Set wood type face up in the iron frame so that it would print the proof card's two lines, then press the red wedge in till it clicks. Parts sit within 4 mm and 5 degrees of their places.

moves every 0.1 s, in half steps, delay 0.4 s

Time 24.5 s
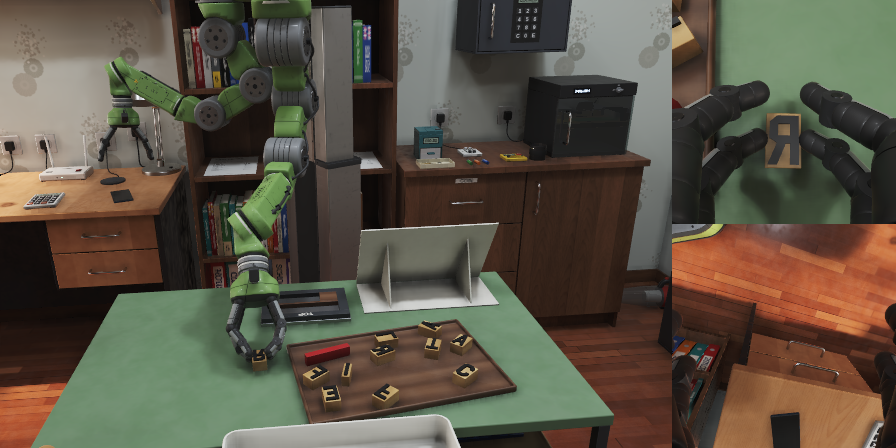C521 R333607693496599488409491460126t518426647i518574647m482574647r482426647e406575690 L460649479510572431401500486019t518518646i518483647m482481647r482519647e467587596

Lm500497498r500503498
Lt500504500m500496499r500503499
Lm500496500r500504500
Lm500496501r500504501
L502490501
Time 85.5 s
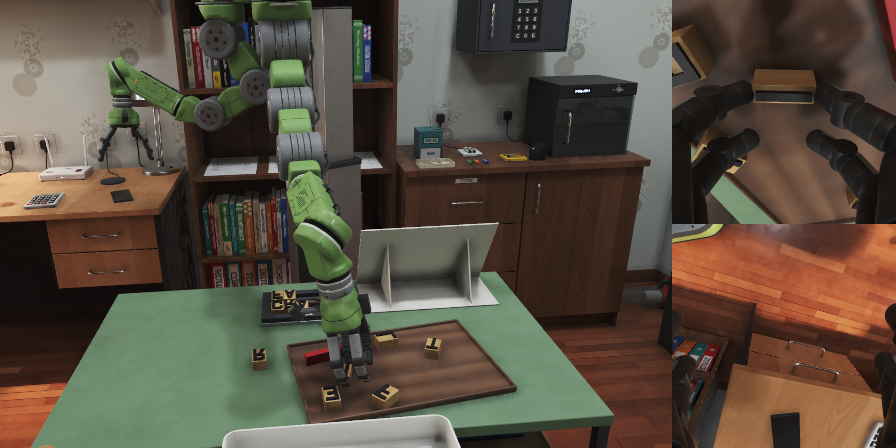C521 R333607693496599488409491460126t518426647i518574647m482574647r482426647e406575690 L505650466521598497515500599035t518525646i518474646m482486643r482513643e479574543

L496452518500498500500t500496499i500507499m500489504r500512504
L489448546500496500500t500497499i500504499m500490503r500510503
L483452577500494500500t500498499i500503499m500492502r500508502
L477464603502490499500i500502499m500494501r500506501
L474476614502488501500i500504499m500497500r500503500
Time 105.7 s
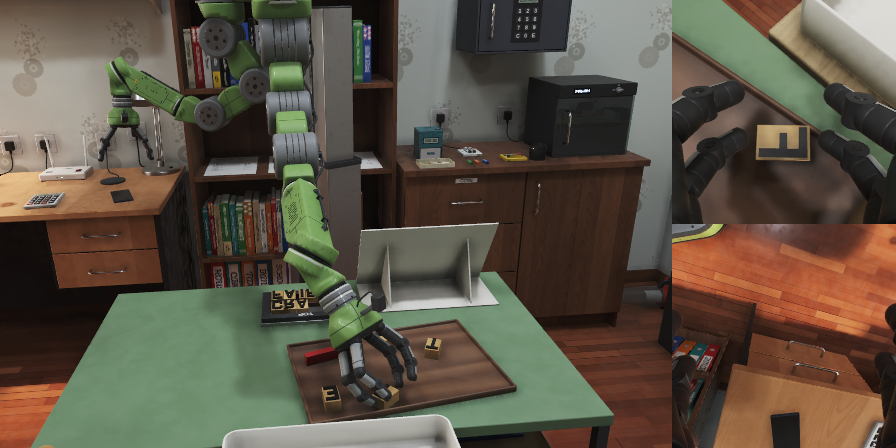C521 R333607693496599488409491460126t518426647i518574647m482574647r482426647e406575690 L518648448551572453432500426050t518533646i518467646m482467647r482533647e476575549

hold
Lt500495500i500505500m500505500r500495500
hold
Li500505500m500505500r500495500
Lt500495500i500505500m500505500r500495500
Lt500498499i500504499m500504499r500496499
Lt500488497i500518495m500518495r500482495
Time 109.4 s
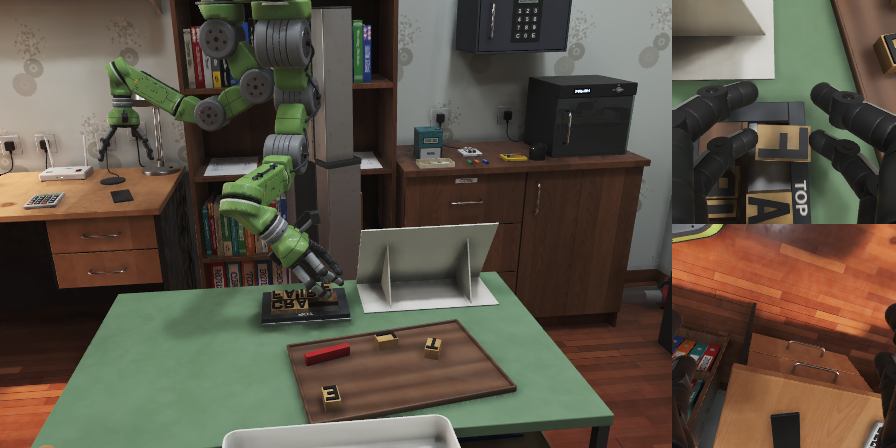C521 R333607693496599488409491460126t518426647i518574647m482574647r482426647e406575690 L493640527569572505508499400033t518524646i518475647m482474647r482526647e467586598

hold
hold
hold
L504500499r500490497
L504502499
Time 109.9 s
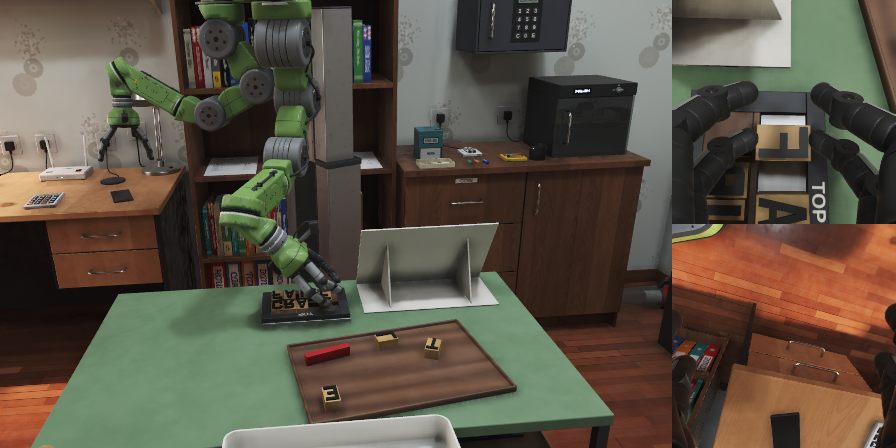C521 R333607693496599488409491460126t518426647i518574647m482574647r482426647e406575690 L493643528569572506509500400033t518524646i518475647m482474647r482526647e467587598

L504506501m500510498
L502510501
L502510501r500490497
L501512502
L501512502m500511497
hold
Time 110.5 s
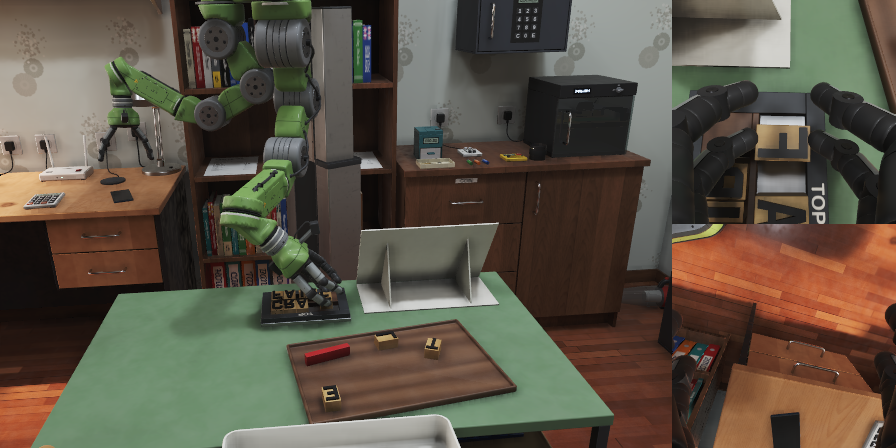C521 R333607693496599488409491460126t518426647i518574647m482574647r482426647e406575690 L494644527569572506509500400033t518524646i518475647m482474647r482525647e467588598

L502502499500500500500
hold
Lm500512497r500489498
Lt500503500i500498500m500510497r500491498
Lt500508500i500492500m500503497r500498498
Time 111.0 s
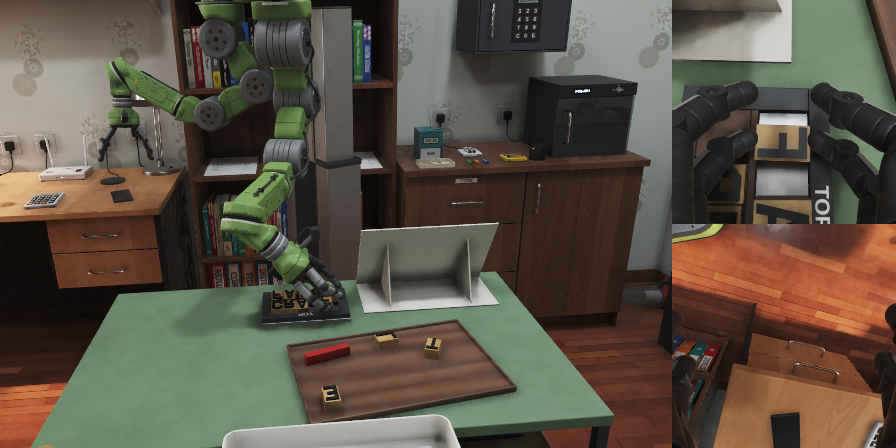C521 R333607693496599488409491460126t518426647i518574647m482574647r482426647e406575690 L493646527569572506509500400033t518524646i518475647m482474647r482525646e467589598

Lt500508500m500501497r500499498
Lm500500498r500501498
Lm500499499r500501499
Lm500498500r500502500
L501498502m500497501r500503501
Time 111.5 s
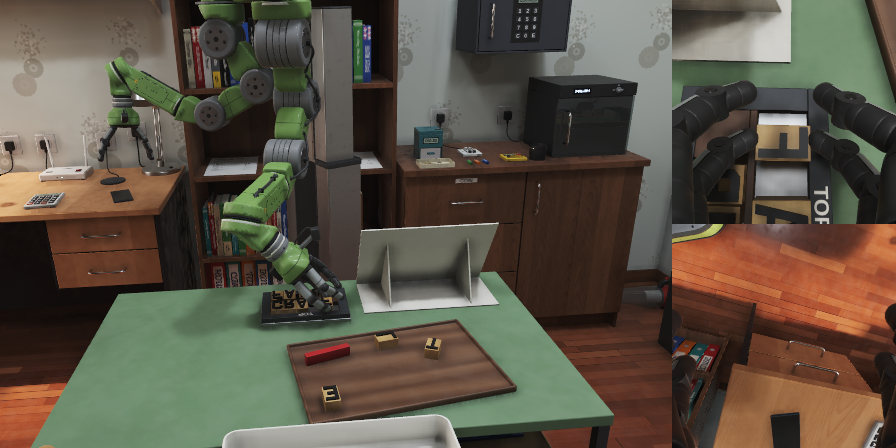C521 R333607693496599488409491460126t518426647i518574647m482574647r482426647e406575690 L494646527569572506509500400045t518531646i518470647m482474645r482527646e467589598

L501486502m500496501r500504501
L502472499m500496502r500504501
L513460486500502500500m500497501
L529454470500504500500m500498501
L553458449500510500500
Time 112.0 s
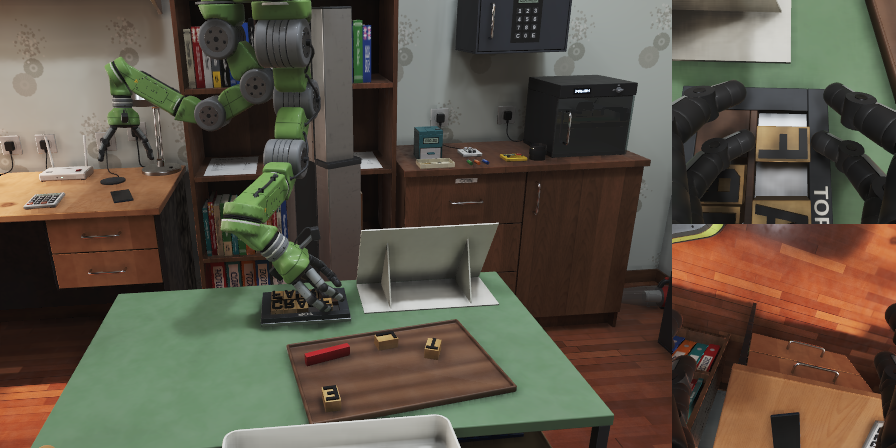C521 R333607693496599488409491460126t518426647i518574647m482574647r482426647e406575690 L493645528569572506509500400050t518533646i518467647m482470645r482530646e467588598

L572468436500514500500
L585478428500518500500
L589484427500520500500e510496460
L591490429499522498500e515496461
L589496429498524499500e519498460
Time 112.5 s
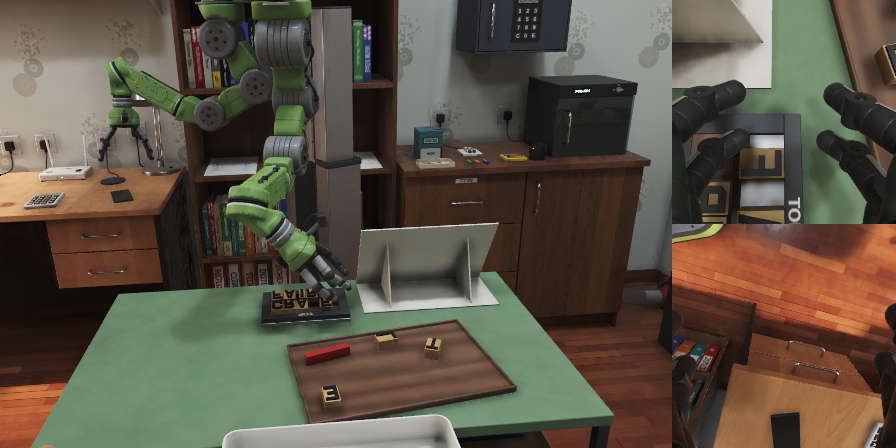C521 R333607693496599488409491460126t518426647i518574647m482574647r482426647e406575690 L503635518569572502502500400050t518533646i518467647m482467647r482532646e468586593

L589502429498524499500
L590504431498524501500
L588512434498522501500
L581522439498520501500
L557530458498516501500
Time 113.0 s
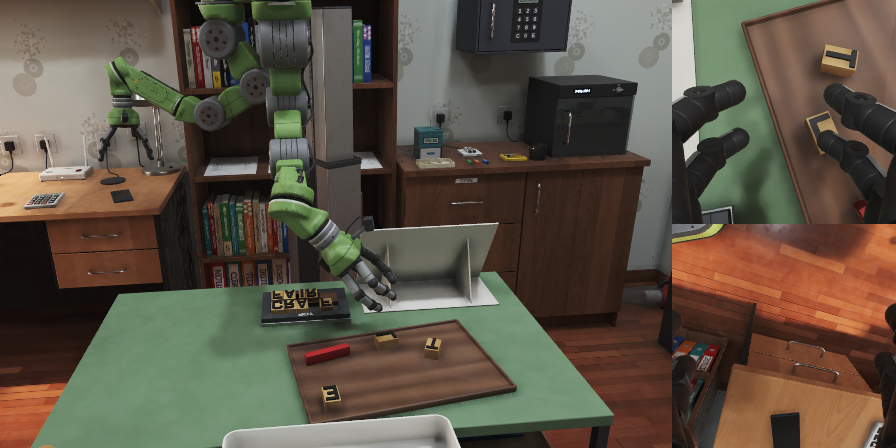C521 R333607693496599488409491460126t518426647i518574647m482574647r482426647e406575690 L527634499569572490484501401050t518533646i518467647m482467647r482532646e472586581

L531534477498510499500
L511526493498506499500
hold
hold
hold
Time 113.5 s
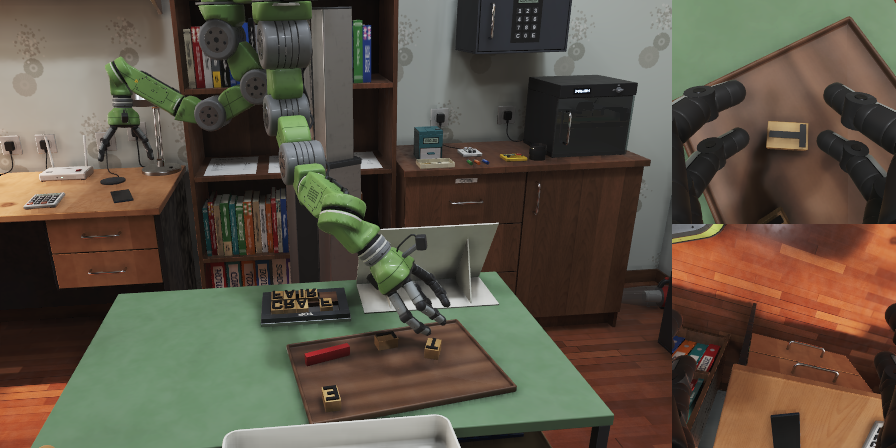C521 R333607693496599488409491460126t518426647i518574647m482574647r482426647e406575690 L544640485566572480470501405050t518533646i518467647m482467647r482532646e479585571

L501514502
L501530502
L501536502
L501528502
L499516502
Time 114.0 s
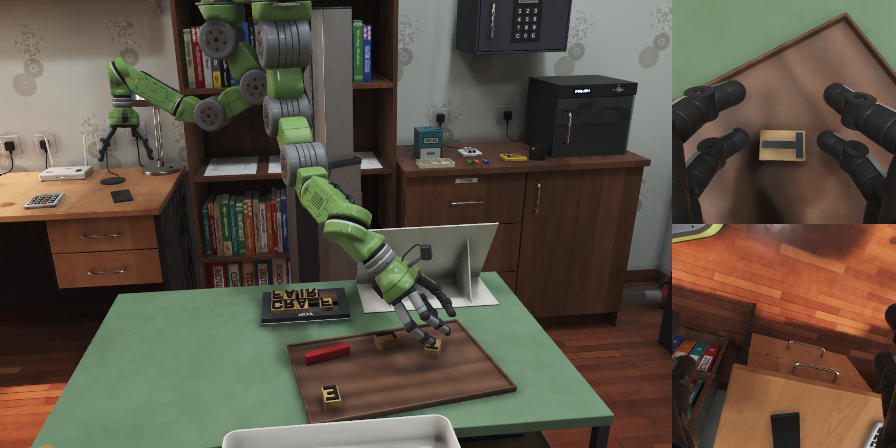C521 R333607693496599488409491460126t518426647i518574647m482574647r482426647e406575690 L544641485566572479469500405050t518533646i518467647m482467647r482532646e479586571

hold
hold
hold
Lt500496500i500505500m500505500r500495500
hold
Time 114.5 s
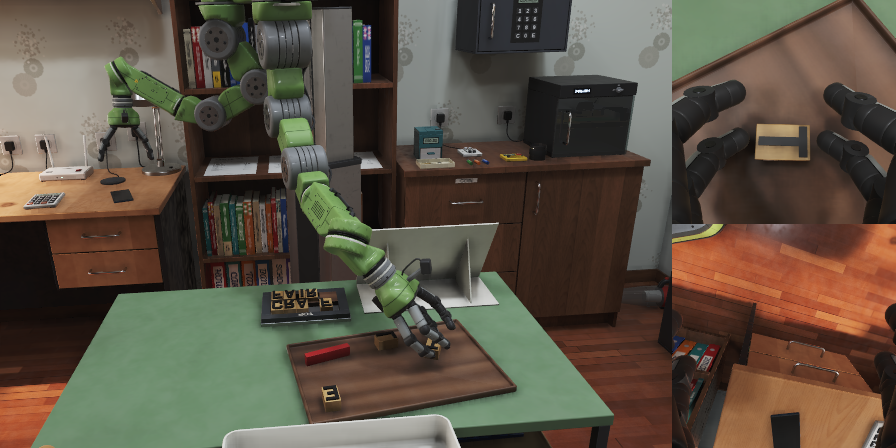C521 R333607693496599488409491460126t518426647i518574647m482574647r482426647e406575690 L544648485566572479469500405050t518533646i518467647m482467647r482532646e479587570

Lt500496500i500505500m500505500
Lt500496500i500505500m500505500r500496500
Lt500496500r500497500
Lt500494499i500510498m500511498r500490498
Lt500485495i500523492m500524491r500477492
Lt500480492i500530486m500533485r500467486
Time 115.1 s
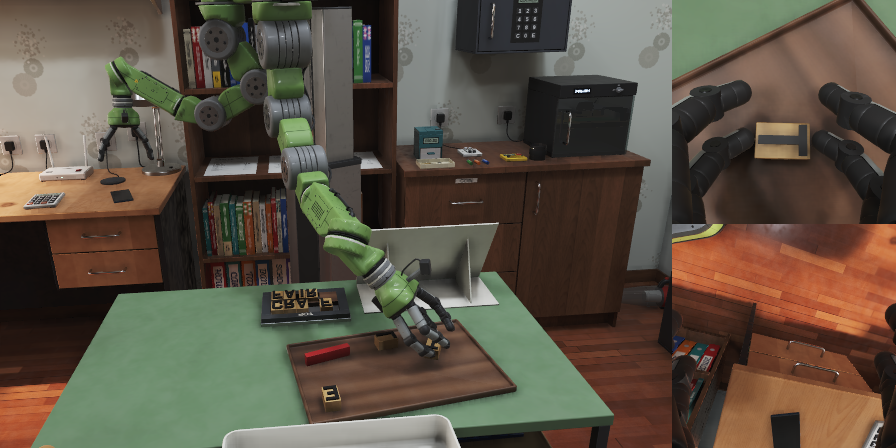C521 R333607693496599488409491460126t518426647i518574647m482574647r482426647e406575690 L544648485566572479469500405040t518528646i518473647m482472647r482528646e479587570

Lt500504502i500493502m500501500r500499501
Lr500499501
L501488502t500513505m500500501
L501468502r500497500
L489452513500496500500r500496499
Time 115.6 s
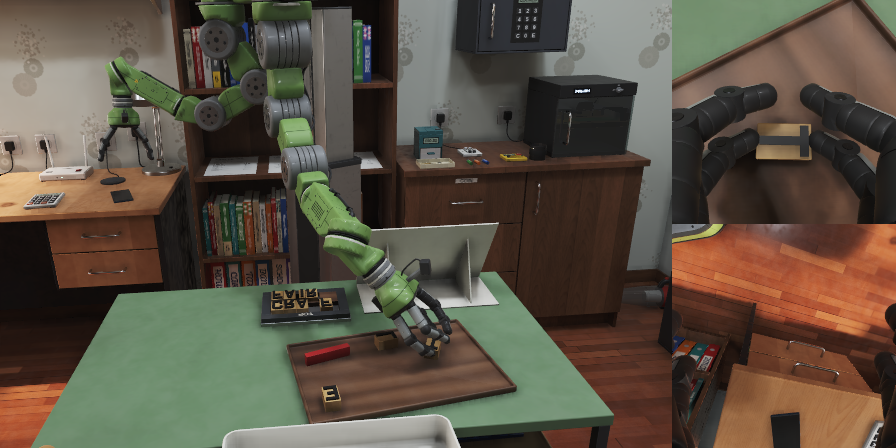C521 R333607693496599488409491460126t518426647i518574647m482574647r482426647e406575690 L544648485566572479469500405000t518512642i518496639m482476646r482526646e479587570

L466444536500490500500r500496499
L441450561500484500500m500503499r500496499
L425462577500480500500r500496499
L417476586500476500500m500504499r500495499
L414484589501474502500
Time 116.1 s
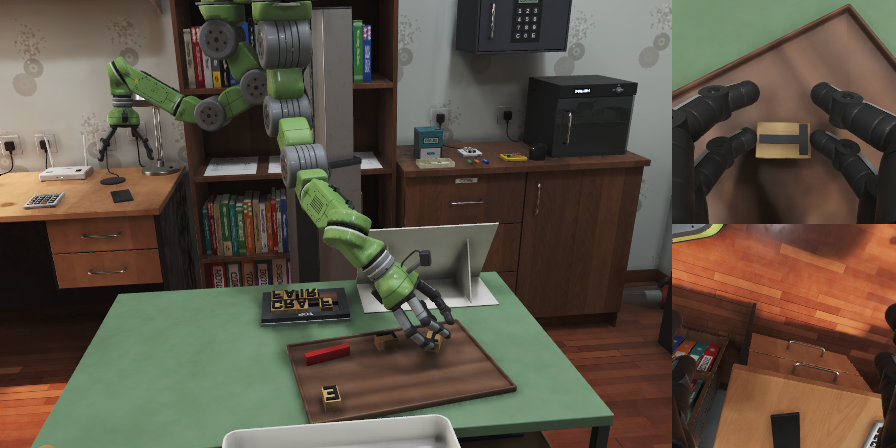C521 R333607693496599488409491460126t518426647i518574647m482574647r482426647e406575690 L541640488567572480472500404033t518525647i518476646m482473647r482526647e477586574

L414492589502474501500m500505499
L412498589502474499500r500495499
L415508586502474499500m500506498
L418516583502476501500
L437526566502480501500m500506498r500494498
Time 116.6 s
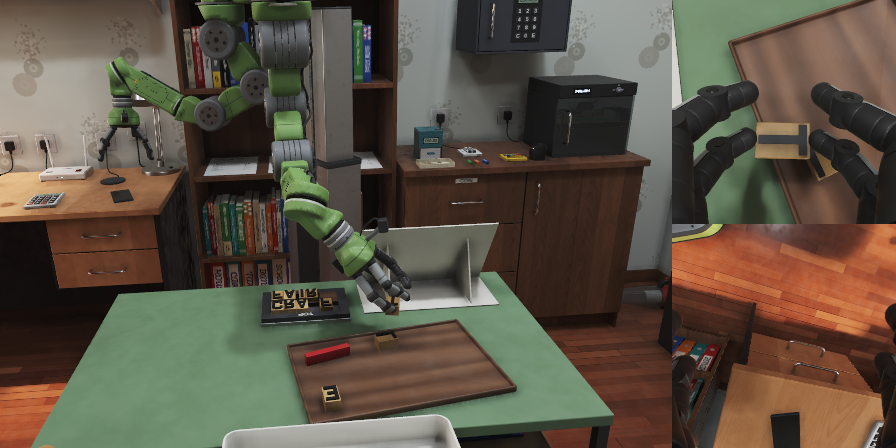C521 R333607693496599488409491460126t518426647i518574647m482574647r482426647e406575690 L522633507569572491488499401033t518525647i518476646m482473647r482526647e470587591

L463538541
L480542518502494499500m500507499
L483532505
L477518498
L471508499
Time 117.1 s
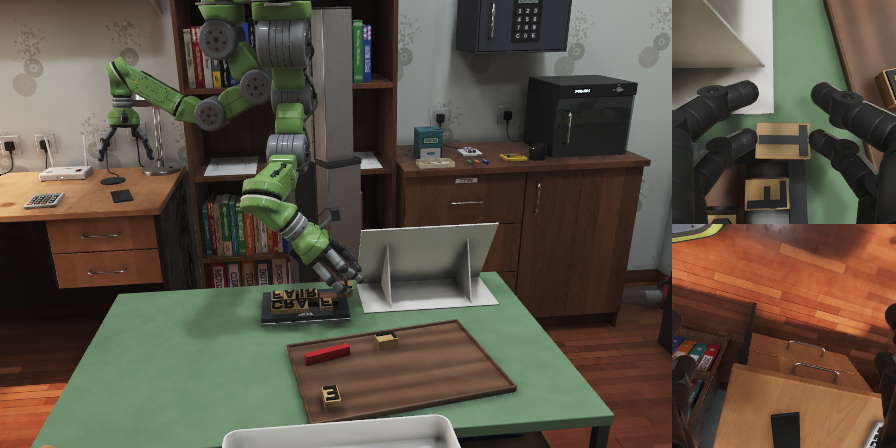C521 R333607693496599488409491460126t518426647i518574647m482574647r482426647e406575690 L502637527569572504507499400033t518525647i518476646m482474647r482526647e468587601

L475500500m500508498r500493499
L488498501
hold
Lm500508498r500492498
hold
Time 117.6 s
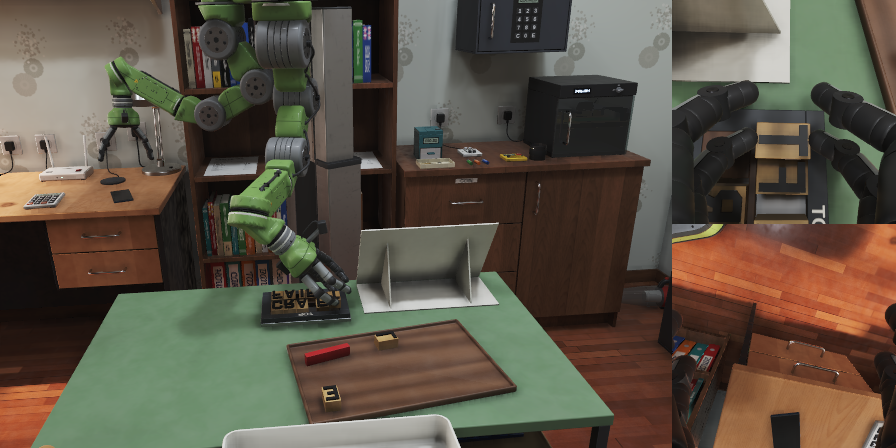C521 R333607693496599488409491460126t518426647i518574647m482574647r482426647e406575690 L495643528570572506508500400033t518525647i518476646m482474647r482526647e468588599

Lm500509498
Lr500491498
L502502501
L502504501
L500506500
L500508500
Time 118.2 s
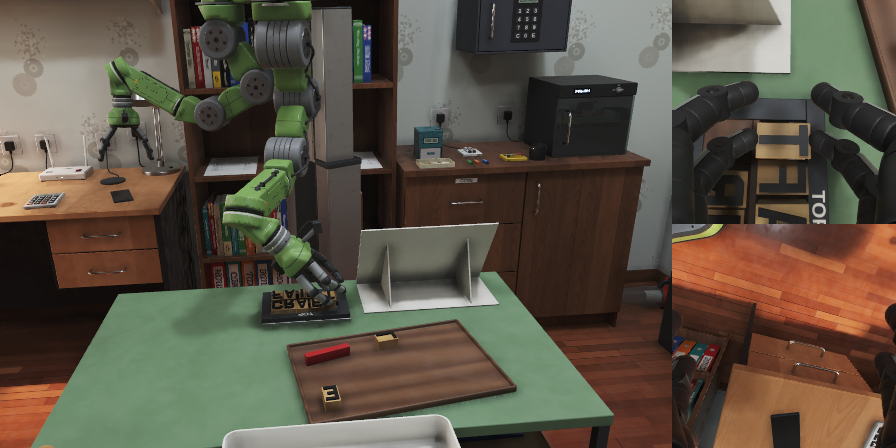C521 R333607693496599488409491460126t518426647i518574647m482574647r482426647e406575690 L495643528569572506508500400033t518525647i518476646m482474647r482526647e467588599

L500510500m500510498r500490498
L502512501
L502512501
L502508501r500490497
L500502500
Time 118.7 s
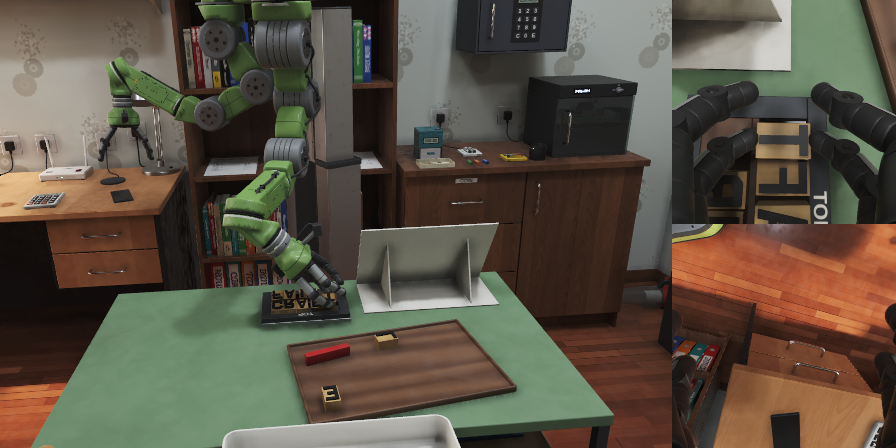C521 R333607693496599488409491460126t518426647i518574647m482574647r482426647e406575690 L495645528569572506509500400033t518525647i518476646m482474647r482526647e467588598

Lr500490497
Lm500511497r500489497
Lt500501500i500499500m500510497r500490497
Lt500506500i500493500m500504498r500496498
L501504502t500512500i500488500m500497498r500503498
Lt500516500i500484500m500489499r500511499
L502500501t500518500i500482500m500480500r500520500
L502498499t500518500i500481500m500471500r500528500
